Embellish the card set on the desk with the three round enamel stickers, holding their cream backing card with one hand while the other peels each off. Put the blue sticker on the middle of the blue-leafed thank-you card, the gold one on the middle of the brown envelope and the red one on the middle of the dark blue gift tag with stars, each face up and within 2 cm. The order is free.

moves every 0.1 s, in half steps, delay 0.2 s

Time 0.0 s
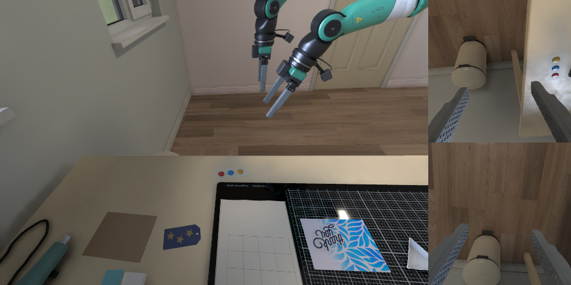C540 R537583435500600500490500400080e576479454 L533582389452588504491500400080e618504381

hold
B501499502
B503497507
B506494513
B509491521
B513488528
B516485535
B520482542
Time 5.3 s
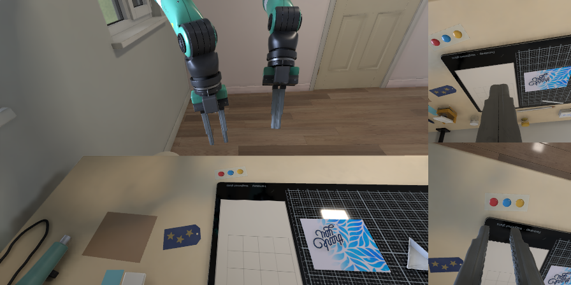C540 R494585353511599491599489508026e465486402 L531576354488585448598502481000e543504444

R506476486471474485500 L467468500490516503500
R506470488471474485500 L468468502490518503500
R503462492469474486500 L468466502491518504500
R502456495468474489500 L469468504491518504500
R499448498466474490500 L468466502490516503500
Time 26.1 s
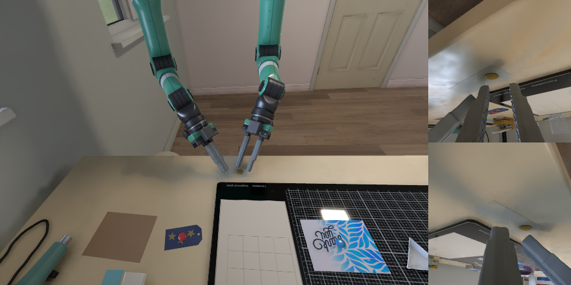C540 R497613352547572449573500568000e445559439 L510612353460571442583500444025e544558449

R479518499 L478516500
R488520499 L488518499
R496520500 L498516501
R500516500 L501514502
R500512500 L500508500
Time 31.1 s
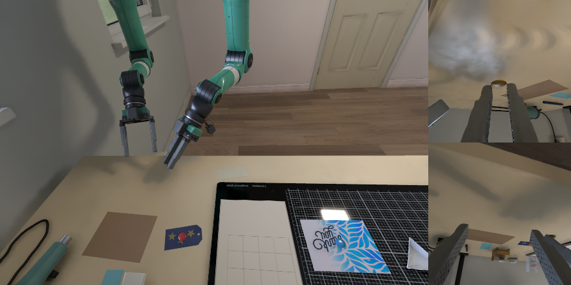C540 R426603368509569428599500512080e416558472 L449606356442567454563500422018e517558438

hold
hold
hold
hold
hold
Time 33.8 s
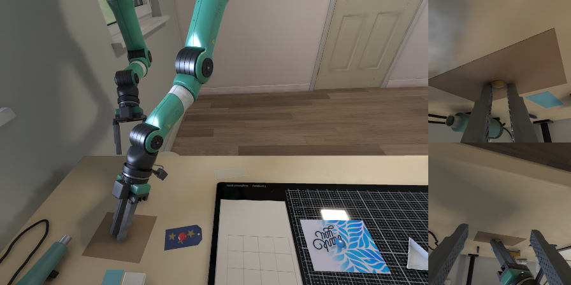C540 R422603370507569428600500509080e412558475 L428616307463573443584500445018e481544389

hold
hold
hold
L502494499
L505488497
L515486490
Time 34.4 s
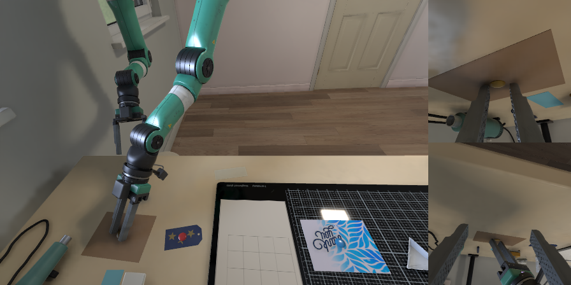C540 R422603370507569428600500509080e412558475 L428616307463573443584500445025e481544389

L523494484
L522506485
L512514492
L504514498
hold
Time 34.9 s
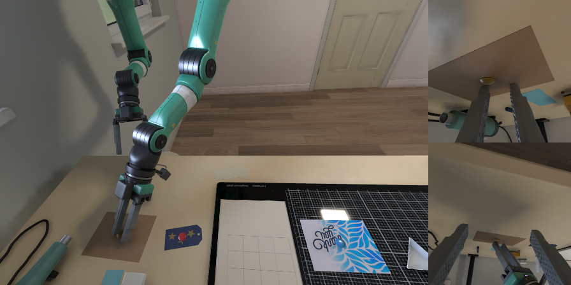C540 R422603370507569428600500509080e412558475 L431615305463573443584500445025e483545389

hold
hold
L502498504
L504488503
L512470507500498500500
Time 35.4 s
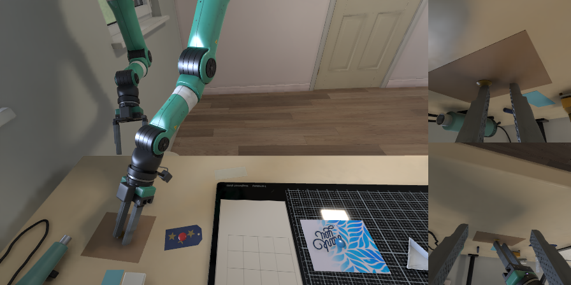C540 R422604370507569428600500509080e412558475 L432615305462573443584500445025e483544388

L522456509498494501540
L543448519496490502540
L557448526496488502540
L558458528495488503540
L546470522496490502535
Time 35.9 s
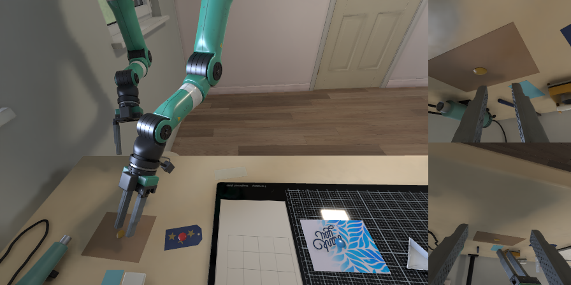C540 R422603370507569428600500509080e412558475 L436608307464572441586500448038e487549394

L527484514
hold
L504498500
hold
hold
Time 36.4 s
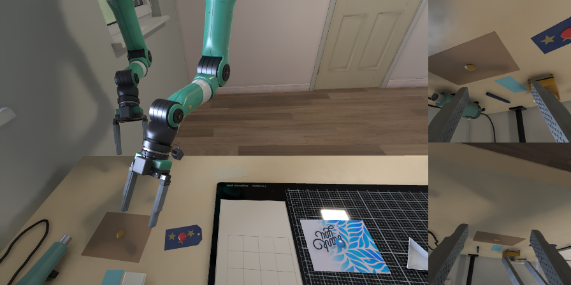C540 R422603370507569428600500509080e412558475 L444603311467571438588500453080e493554403

hold
hold
hold
hold
hold
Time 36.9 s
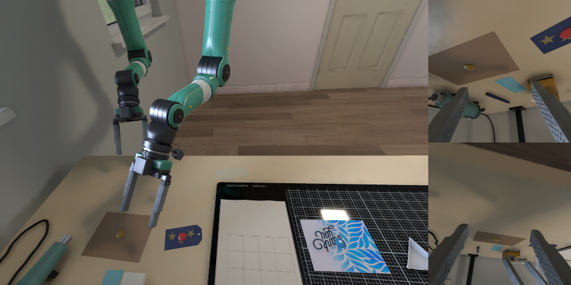C540 R422603370507569428600500509080e412558475 L444603311467571438588500453080e493554403

hold
hold
hold
hold
hold
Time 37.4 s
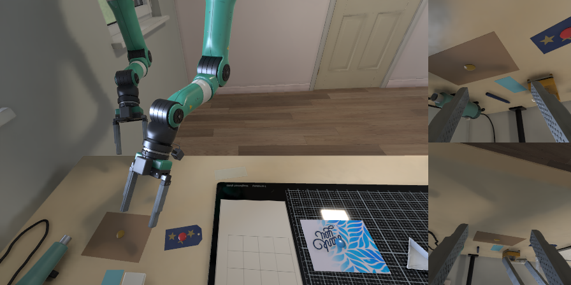C540 R422603370507569428600500509080e412558475 L444603311467571438588500453080e493554403

done
